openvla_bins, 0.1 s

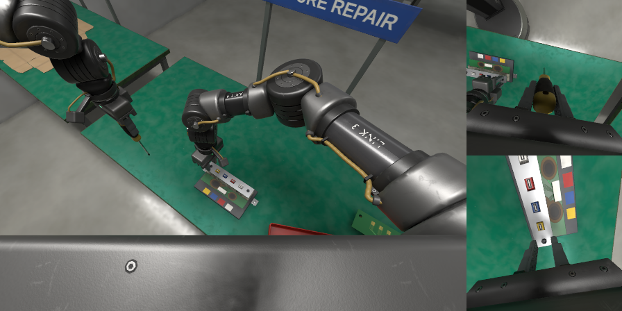R -84 32 741, 0 50 87, -58 71 -41, 27. L -301 -80 569, 0 50 86, -80 -51 30, 32. Base. Head 0 60. Camera 1527, 0 -50 -87

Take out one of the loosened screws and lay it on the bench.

128 129 130 128 128 128 63 128 128 128 128 128 128 0 128 128 128 128 128
